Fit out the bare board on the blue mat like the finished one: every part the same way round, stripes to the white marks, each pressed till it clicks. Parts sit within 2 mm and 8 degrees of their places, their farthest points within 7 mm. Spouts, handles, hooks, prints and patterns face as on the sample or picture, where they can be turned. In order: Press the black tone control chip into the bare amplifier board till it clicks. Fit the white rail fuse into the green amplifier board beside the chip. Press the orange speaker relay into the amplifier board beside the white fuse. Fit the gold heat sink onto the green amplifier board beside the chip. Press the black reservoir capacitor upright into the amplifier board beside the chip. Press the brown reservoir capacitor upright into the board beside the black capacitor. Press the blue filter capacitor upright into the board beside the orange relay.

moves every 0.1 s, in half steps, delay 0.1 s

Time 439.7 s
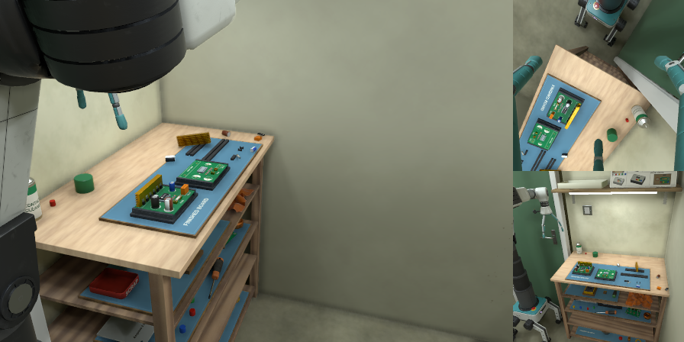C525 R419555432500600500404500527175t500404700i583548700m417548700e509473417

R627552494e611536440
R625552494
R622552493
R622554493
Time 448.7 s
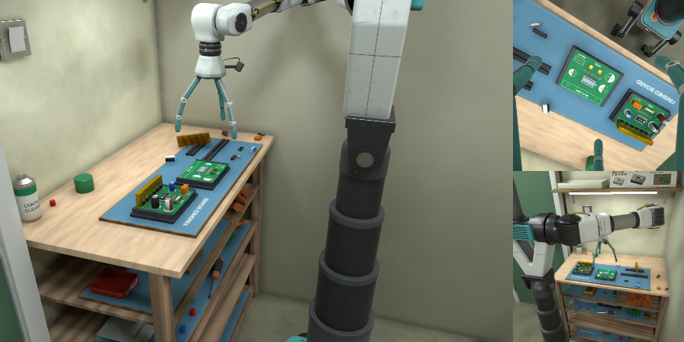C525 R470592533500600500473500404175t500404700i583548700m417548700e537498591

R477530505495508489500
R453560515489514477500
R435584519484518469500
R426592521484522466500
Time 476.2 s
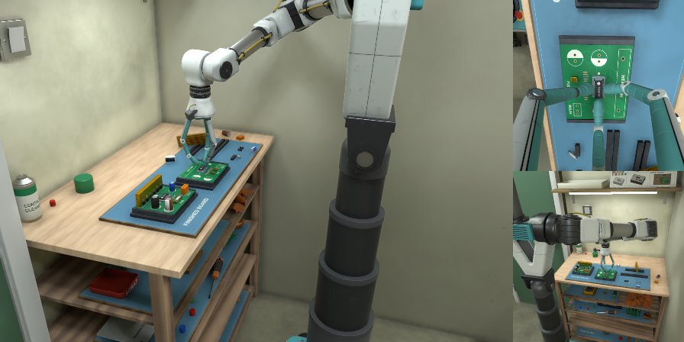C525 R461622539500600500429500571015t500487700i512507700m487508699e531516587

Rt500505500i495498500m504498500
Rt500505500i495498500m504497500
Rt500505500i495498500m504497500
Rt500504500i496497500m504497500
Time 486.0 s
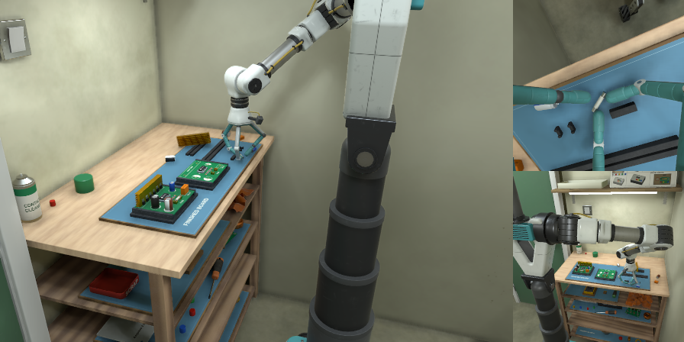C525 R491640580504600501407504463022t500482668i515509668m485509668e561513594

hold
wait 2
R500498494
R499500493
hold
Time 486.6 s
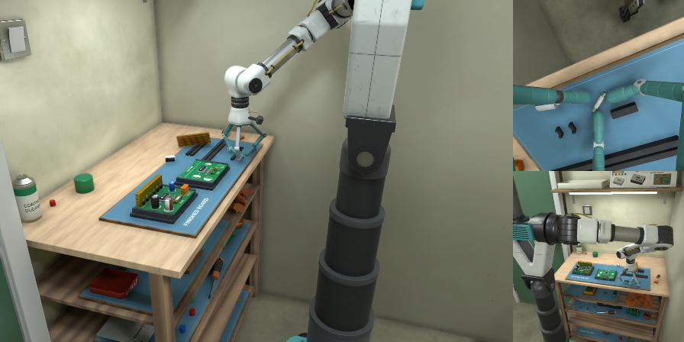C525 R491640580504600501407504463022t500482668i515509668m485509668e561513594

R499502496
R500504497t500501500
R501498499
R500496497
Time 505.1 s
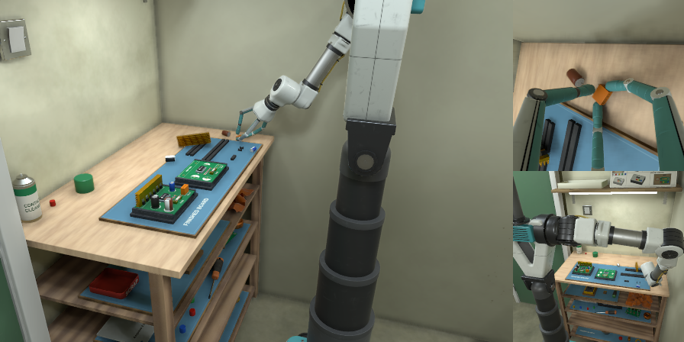C525 R487633629446573542558568455022t500488700i518508700m482509700e584510594

Rt500505500
Rt500505500
Rt500503498i494498498m505498498
Rt500508496i486494495m514494495
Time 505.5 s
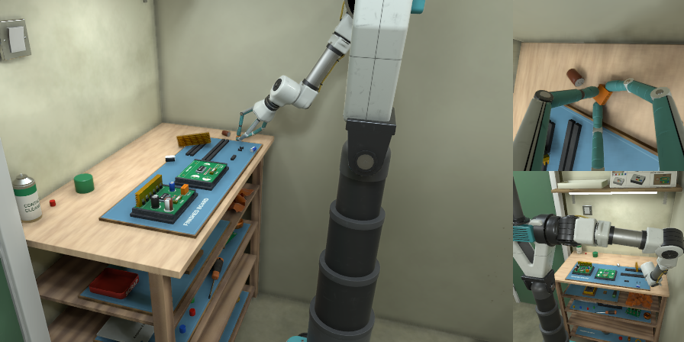C525 R487633629446573542558568455017t500495699i518508700m482509700e584510594

Rt500513494i478489492m521489492
R500492497t500513495i476489491m523489491
R500486497
R500478497
R500468497t500509496m524491491
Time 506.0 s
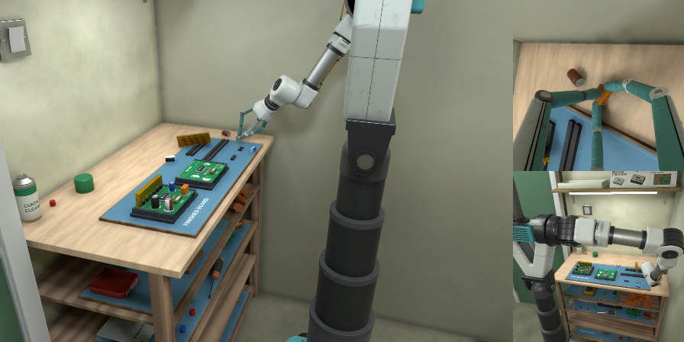C525 R487632629446573542558568455012t500499697i516507699m483507699e585509594

R500462497i476491491
R500460497
R500466497
hold
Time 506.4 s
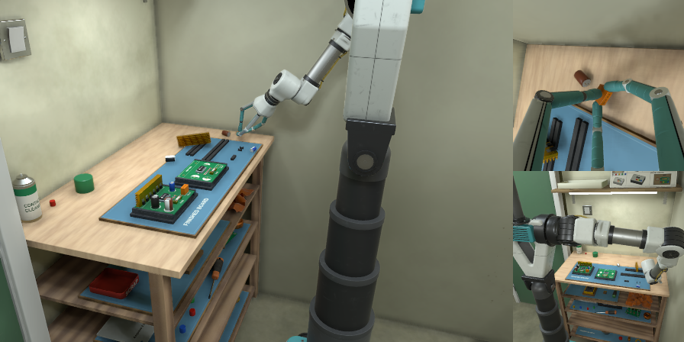C525 R487627629446574542558568455012t500499697i516507699m484507699e587507593

hold
Rt500507498i475492491m525491491
hold
Rm524492491
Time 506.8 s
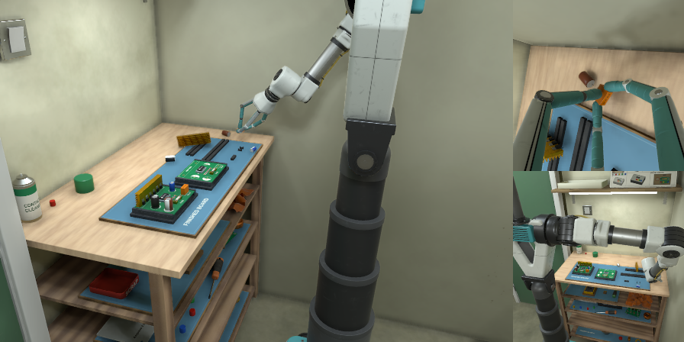C525 R487625629446573542558568455012t500499697i516507699m484507699e589506593

R497494494501500499500t500511496i470490488m529490488
R492486480499500490500t500519491i460484481m540484481
R485480462495498480500t500519491i459483480m541483480
R478478437491496467500i458483479m542483479
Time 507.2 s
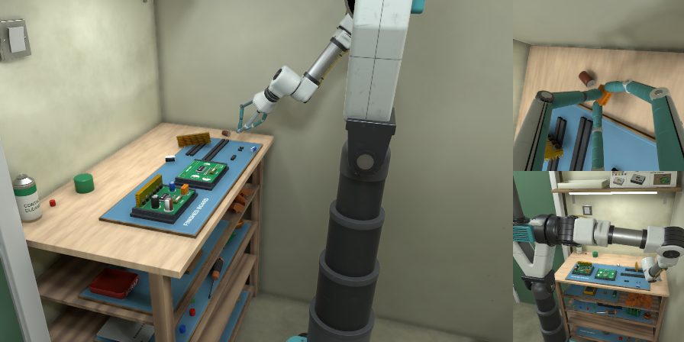C525 R487625628447574542559567455011t500500697i516507699m484508699e589506593

R474482419487494457500t500516493
R469486399482490447500
R465486378477488436500i457483478e401510515
R460486361473486429500e363508513
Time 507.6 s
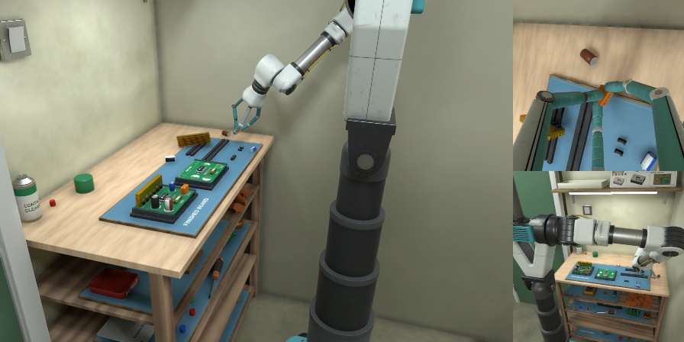C525 R483622616464586535573550453012t500502696i516507699m484508699e584507594

R454482352469484422500t500515493m543484478e327506506
R453480348467482420500e302506491
R453482351464482423500
R453484354463484424500t500514494i457484478m542484479
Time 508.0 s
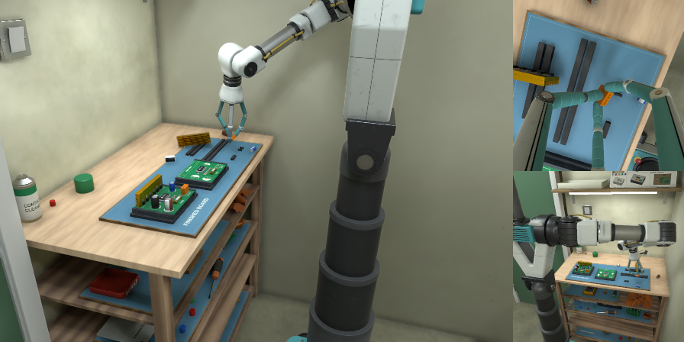C525 R479622592501598518589507456012t500502696i516507699m484508699e558508595

R453488354460486427500
R453490356460488430500
R457494364460488436500t500513495i456484478m543484479e322546394
R465500383465490447500e356550394
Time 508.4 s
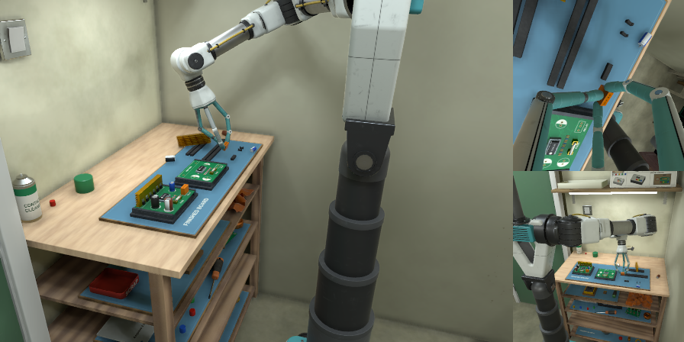C525 R473619566542591499586460468012t500502696i516508699m484508699e523512584

R475512413474494461500e393552406
R488524445482496476500
R496530473t500512496i456485478m543485479
R502526490
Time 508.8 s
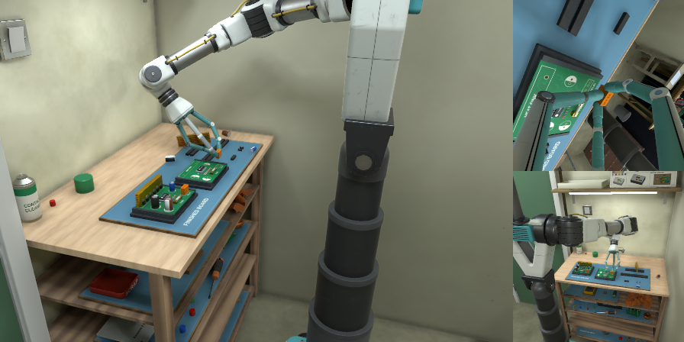C525 R470620549565575487572434481012t500502696i516508699m484508699e503520568

hold
R503506497t500511495i456486478m544485478
hold
Rt500510496m543486479
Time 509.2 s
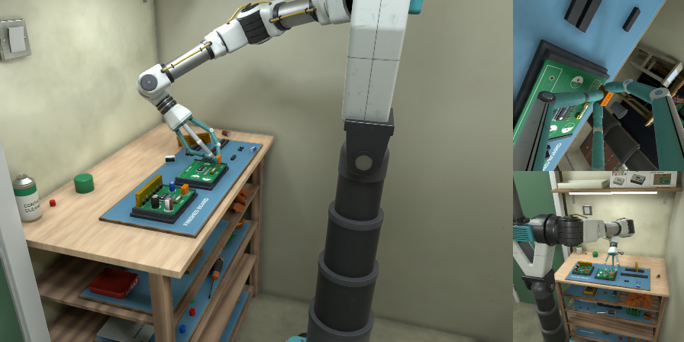C525 R470624548567573486571432482013t500502696i516508699m484508699e501523565

hold
hold
Rt500509497m544487479
R501498499
R503498500
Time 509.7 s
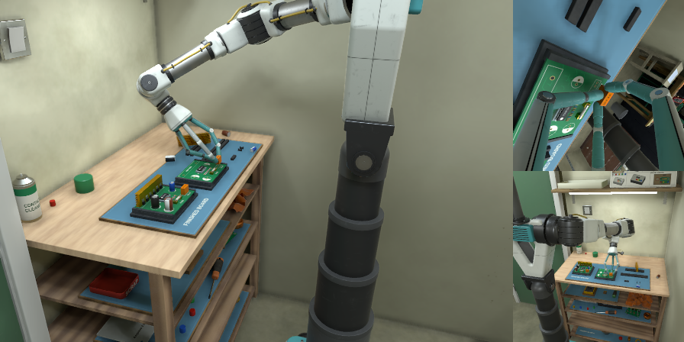C525 R470624548567573486571432482013t500502696i516508699m484509699e501523565

hold
Rt500508497m544487478
R503498497
Rt500507497i455487477
hold
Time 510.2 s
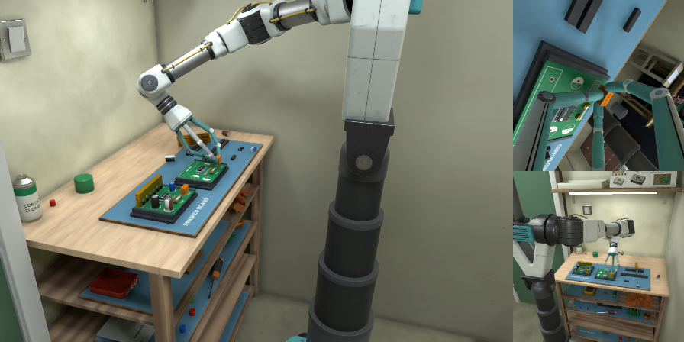C525 R470624548567573486571432482012t500502697i516508699m484509699e501523565

hold
R503496497503502506500t500506498m545487478
R504496496505502511500
R504496496508502517500
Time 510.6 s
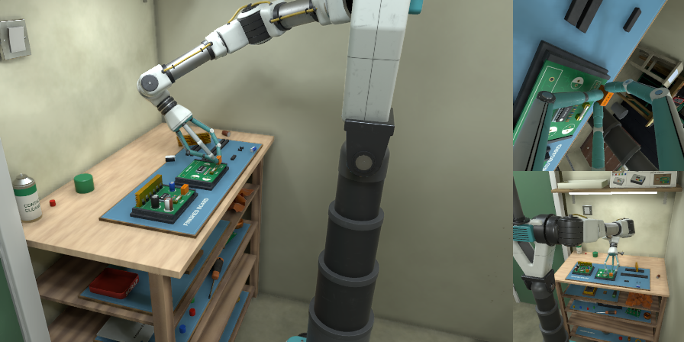C525 R470624548566574486572433482012t500502696i516508699m484509699e502523566

R506496494508502517500
R506498494505502511500i454488477
R503500494503502506500
R501504496
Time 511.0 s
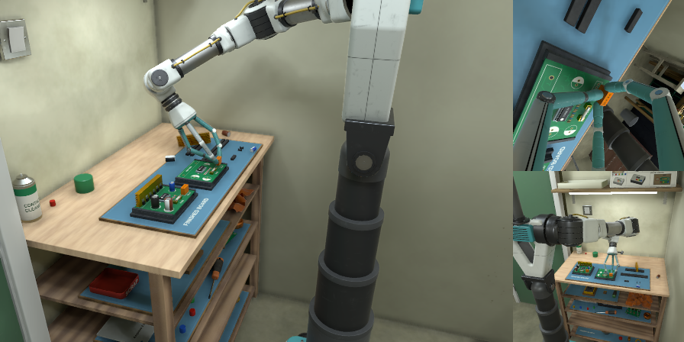C525 R470624548559580489577440478012t500501697i516508699m484508699e506520571

R500506497m546488477
R503508497
R504510496
R506510497
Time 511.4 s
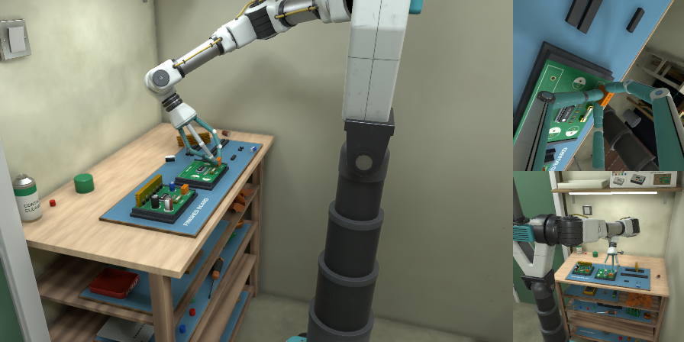C525 R470625547558581489578441478012t500501697i516509699m484509699e506521571

R507512496
R507514496
R507518496
R510520496t500505499
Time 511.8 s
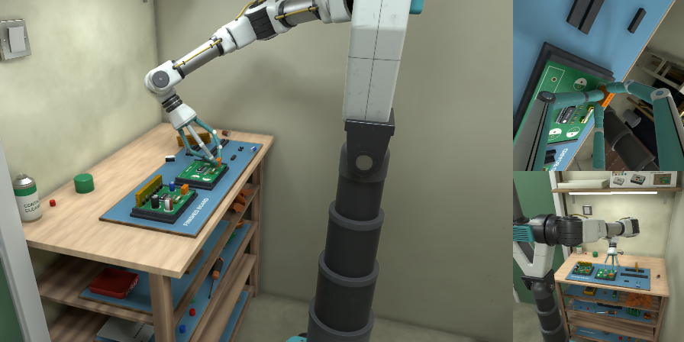C525 R470626547558581489578441478014t500503696i516510699m484510699e506521571

R510522496t500519490i462477481m537477482
R503496497t500518490
hold
Rt500510495
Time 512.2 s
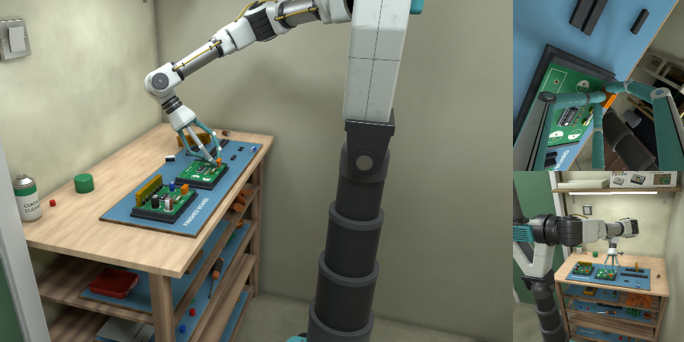C525 R470627547558580489577441478015t500511691i515504698m485503698e506522570

Rt500501500m536487483
Rt500502501i473492487m527493488
hold
R503498497
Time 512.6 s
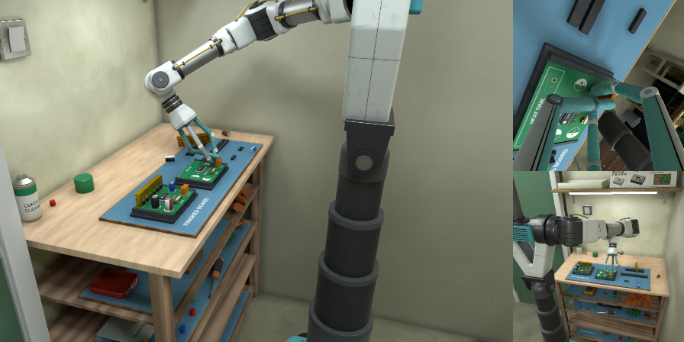C525 R470626548558581489578441478014t500522686i503492693m497491692e506521571

Ri472494487m527496488
hold
R503498497m526496487
R503496497500500503500i473494486
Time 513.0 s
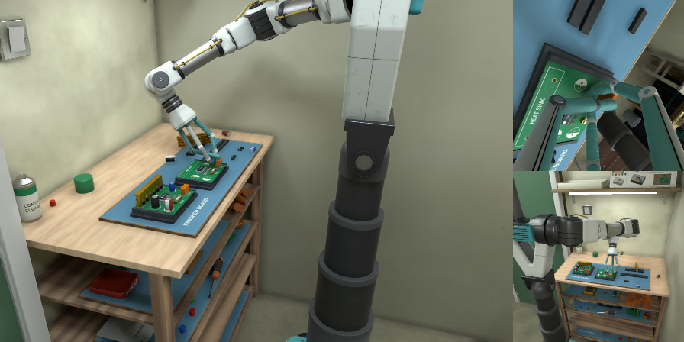C525 R470626548558581489578441478018t500524686i503491694m497489693e506521571

R500496497501500507500m524498488
R499496499503500511500t500492505i497497498m496509506
R494496500505500514500t500486508i504502503m489513511
R493496501505500517500t500480511i512506507m481518514
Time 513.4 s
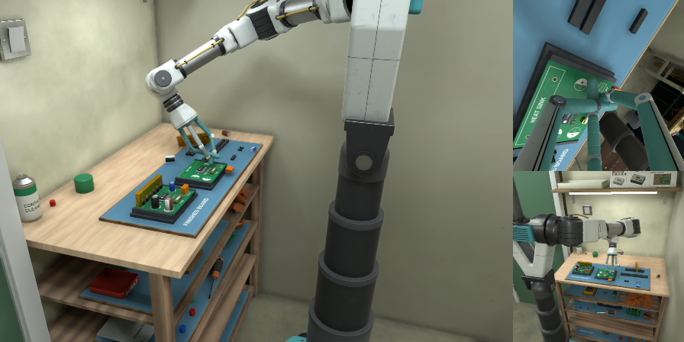C525 R469626547556582489579444478028t500524686i489493689m516482682e508521572

R492494500507500518500t500477512i516509508m478520514
R492496500505500520500i510506504m484517509
R492496500505500520500t500486506i504503501m491514506
R493494501507500524500t500492503i497502499m500507501
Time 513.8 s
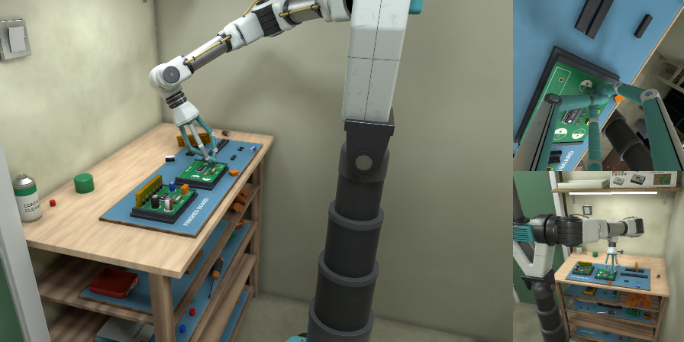C525 R467626548545589493586454476004t500509696i508499698m493496697e513518577

R493488501508500528500m504503500
R496478501511500534500t500495502e557472539
R501468499511500540500i495501499
R507462496511500543500
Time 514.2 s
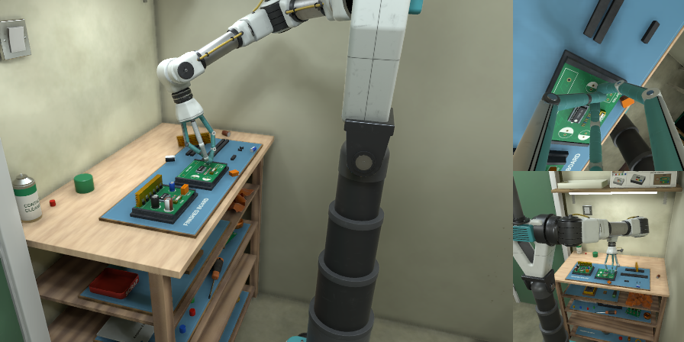C525 R464625549529596497592471474004t500507696i509499698m491499698e522514583

R513460493512500544500
R511468492508500534500m505502499
R507480493505500520500
Ri495501499
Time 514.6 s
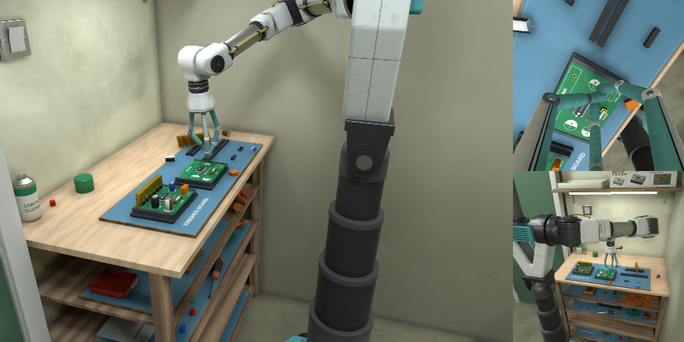C525 R464620549508600503596493473003t500507696i508499698m492498698e533512588

Ri494501499
hold
hold
R524500488518514516500t500494502i495501498
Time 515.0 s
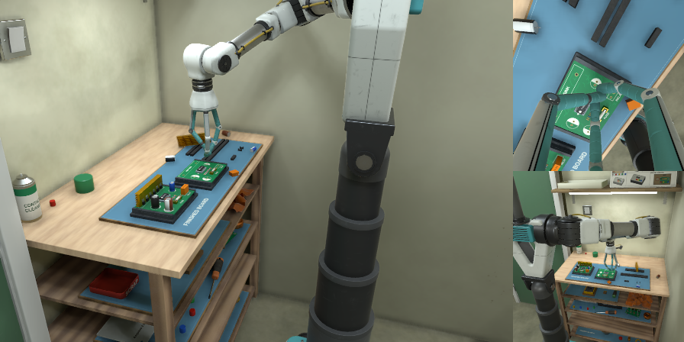C525 R464619549504600504596497473003t500507696i508498698m492498698e534512589

R544502479535528533500t500486503i501505499m499505500
R563502470544536549500t500475503i510510500m491510501
R564500466546538556500t500472503i514512501m486513501
R561500466543538562500t500480501i511510501m489510501
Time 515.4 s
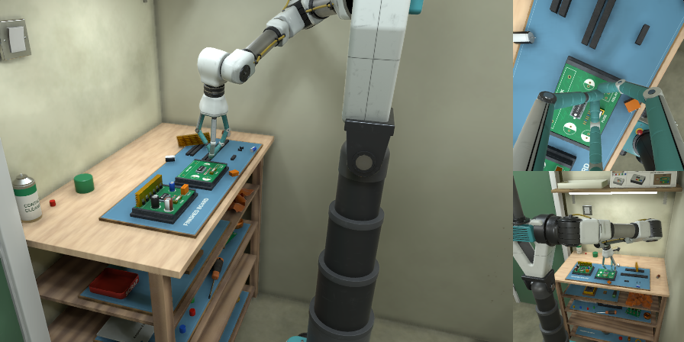C525 R469620548491598520591516462006t500495698i511502698m489502698e539515590

R559504466541536566500
R560508467539534569500t500496500
R558514468537532570500
R556532471533528568500i500501500m500501500e508636439
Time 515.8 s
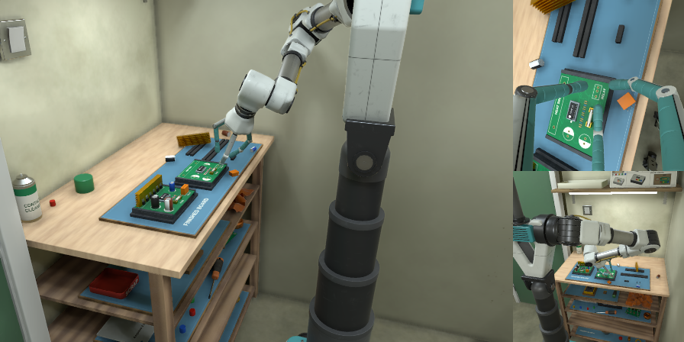C525 R479620545462578550564561454038t500475699i522512699m478512699e540535585

R550548474530522563500e527640433
R537542481521514544500e532602450
hold
hold
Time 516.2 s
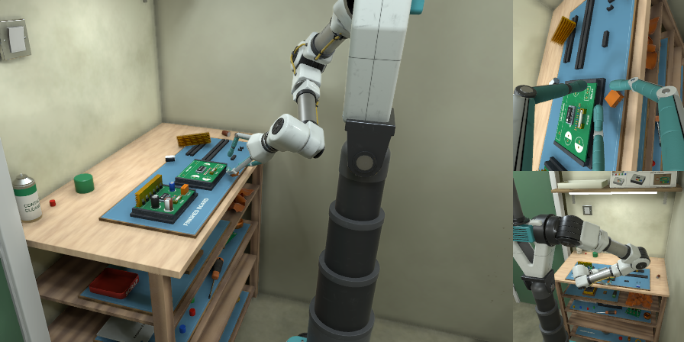C525 R486625542448556565536583458038t500474699i522513699m478513699e543552576

hold
hold
R503498497
R500502497500502500500
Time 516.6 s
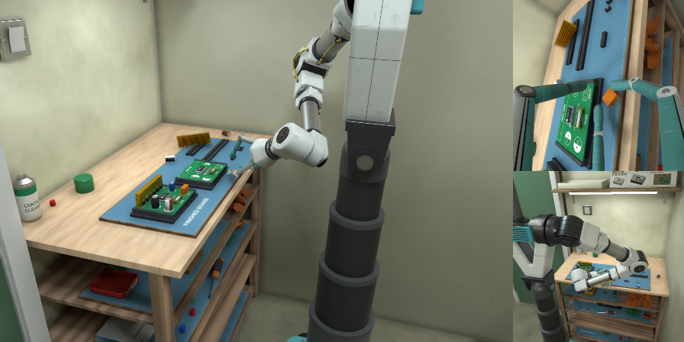C525 R486625542447553566533585459038t500474699i522513699m478513699e543554575

R497510497500508500500
R496518499500512500500
R499522499
R500520497
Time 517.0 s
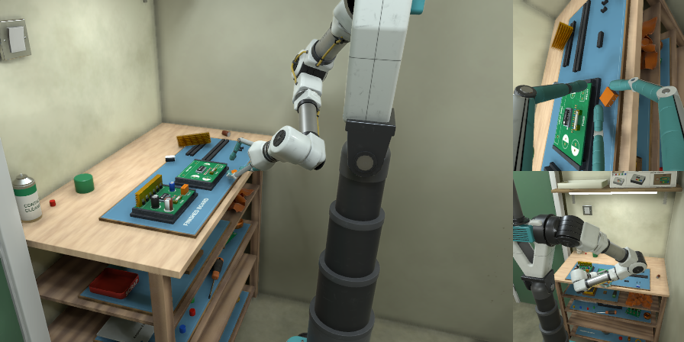C525 R486628542450553568531585457038t500474699i522513699m478513699e543556574

R501516499
R500510497
R500504497
Ri500501501
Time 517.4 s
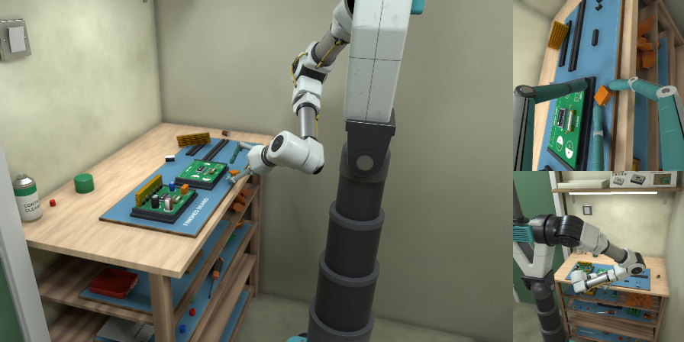C525 R486630542450553569531585457038t500474699i522512699m479511699e542557572

Rm499502501
Ri499502501
Ri499503501m499503501
Rt500502500i497501500m502501500
R500502500t500504500i495499500m504499500
R499504501t500504500i495499500
Rt500504500i495499500m504499500
R500500500t500504500i495499500m504499500
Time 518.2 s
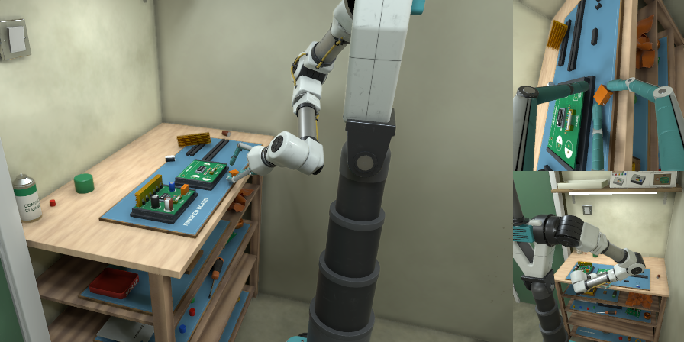C525 R486631542450553569531585457029t500478699i519508699m481509699e542557572

Rt500504500i499502500m500502500
Rt500504500
Rt500504500
Rt500504500
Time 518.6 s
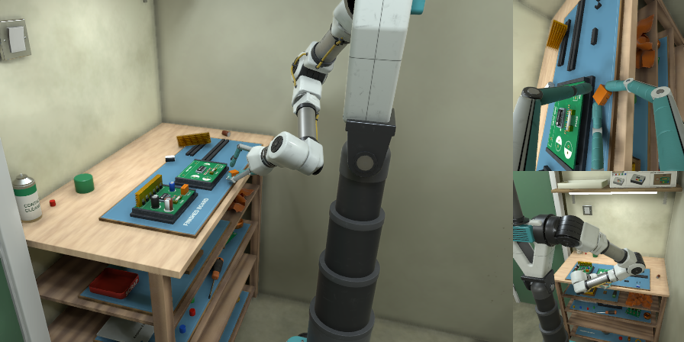C525 R486631542450553569531585457025t500483699i518508699m482508699e542557572

Rt500504500
Rt500504500
Rt500504500
Rt500504500
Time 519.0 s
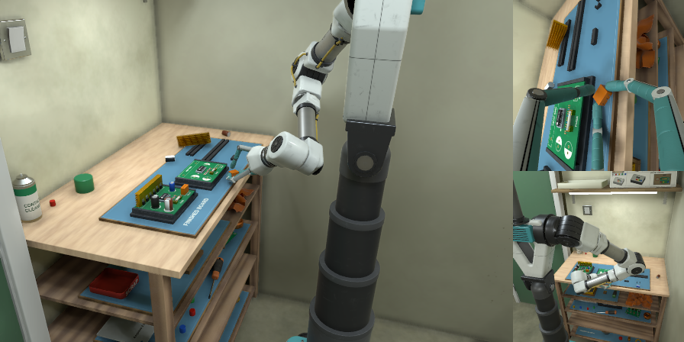C525 R486631542450553569531585457022t500488699i518508699m482508699e542557572

Rt500504500
Rt500504500
Rt500504500
Rt500504500
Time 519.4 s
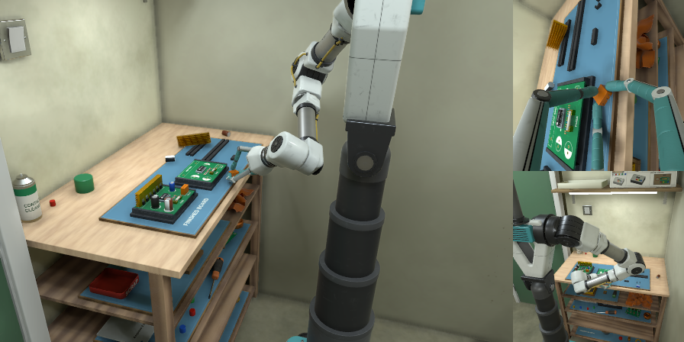C525 R486631542450553569531585457019t500493699i518508699m482509699e542557572

Rt500502499i494499499m505499499
Rt500507496i486494496m513495496
Rt500513493i479490492m520490493
Ri479490492m521490492
Rt500511496
Rt500509497
Ri479491492
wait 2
R501490499
R501482499
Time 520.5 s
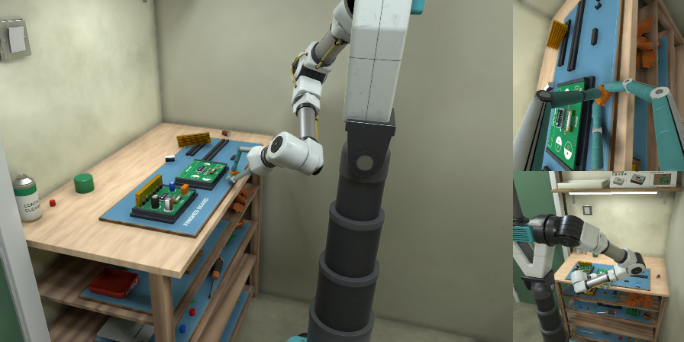C525 R486631542450553569531585457012t500498697i516507699m483507698e542557572

R501472499
R500466497i479492492m521492493
R500464497
R500464497
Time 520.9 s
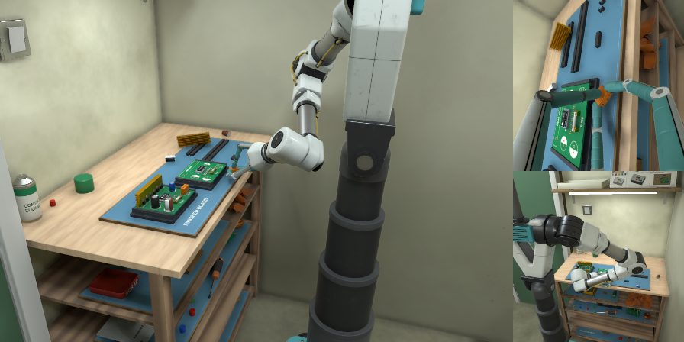C525 R486627543450553569531585457012t500499697i516507699m483507698e543556573

hold
R501486499
hold
Rt500508497i478492492m522492492
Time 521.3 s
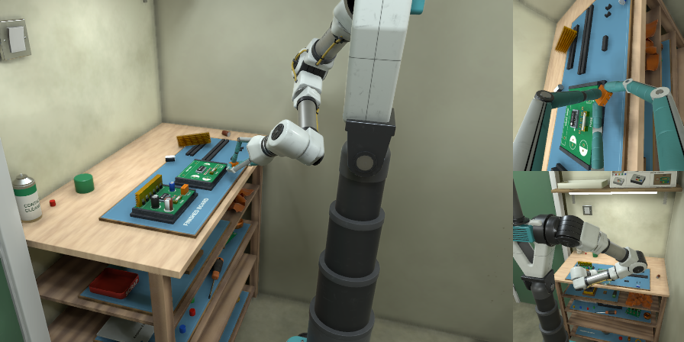C525 R486623543450553569531585457012t500499697i516507699m483508698e543555574

hold
hold
R511506534501504501500
R519516571501508501500
R524520588503510503500e543458539
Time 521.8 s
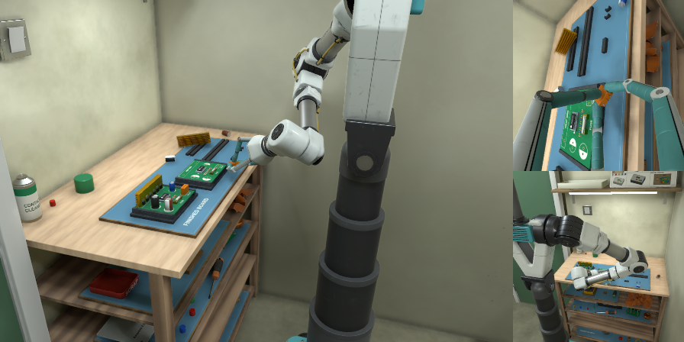C525 R486624545451553570530585457012t500499697i516507699m483508698e543554575

R521520574501510501500
R515518550
R509520530t500507498m523492492
R505518514500502500500
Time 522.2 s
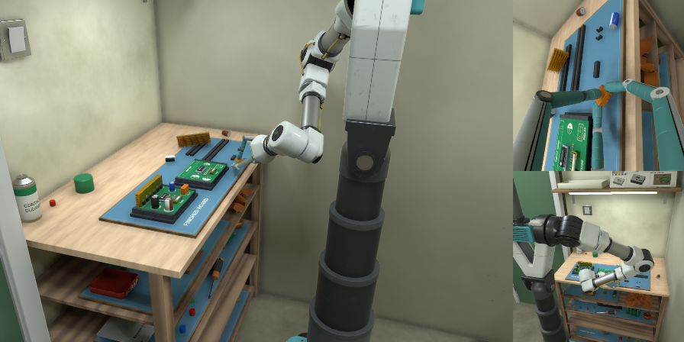C525 R489627558454552572527586456012t500499697i516507699m483508698e549549580

R503516503
R501510499
hold
Ri477493491
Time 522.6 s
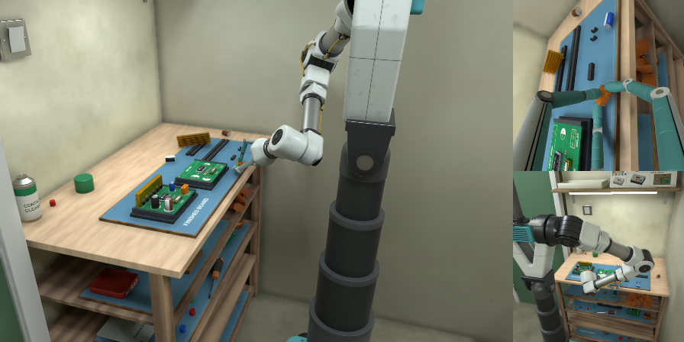C525 R490630560455552573527586456012t500499698i516507699m483508698e550549580

hold
hold
R500496497t500503499i488496496m512496496
R500494497t500499500i500499500m501500500
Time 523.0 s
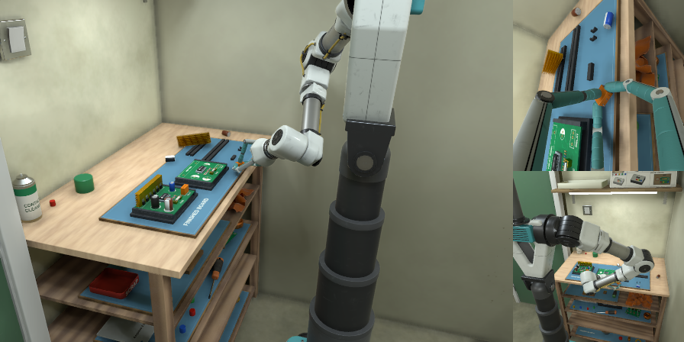C525 R490631560455552573527586456012t500499698i516508699m483508698e550549580

Ri501500500m499500500
R501492499t500498500i501501500m499501500
Rt500498500i501501500m499501500
Rt500497500i502502500m498501500
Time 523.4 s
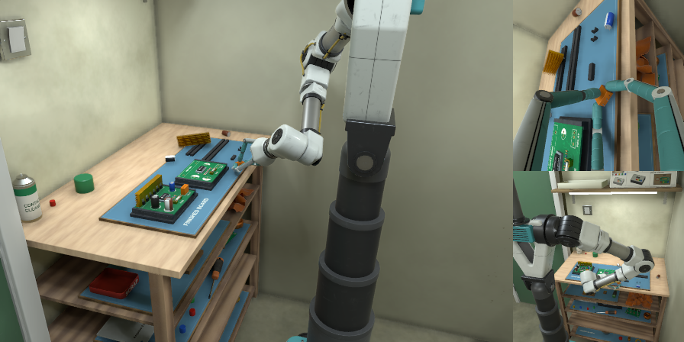C525 R490630560455552573527586456017t500497698i518508699m481509699e550549580

Rt500486501i507505500m493505500
Rt500481501i508506500m491506500
Rt500484501i505504500m494505500
Rt500492500i500501500m499502500
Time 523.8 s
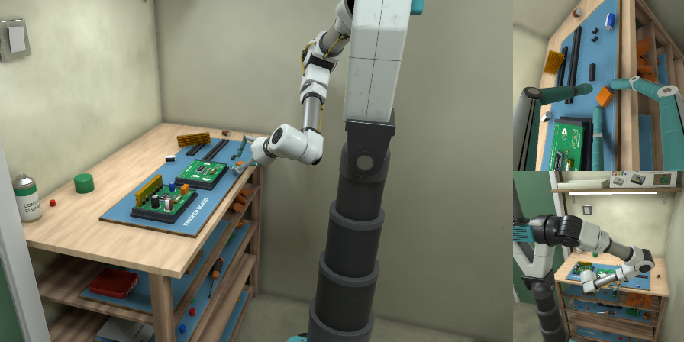C525 R490630560455552573527586456040t500480699i525514699m474514699e550549580

R500490497t500498500i498500500m502500500
R501478496m503500501
R500466497490506504500t500499501i498499501
R500462500473518512500i497499500m502499500
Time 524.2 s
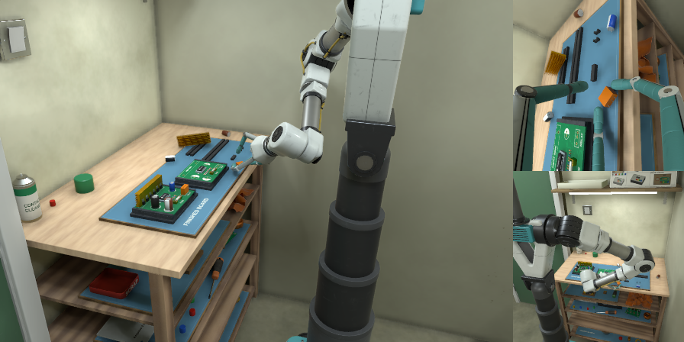C525 R490627559455552572526585455041t500475699i524514699m476514700e551548581

R500464503454530519500m502498500
R499472504443538522500m502498500
R499480504437544522500m502499500e550434535
R496486504436548520500
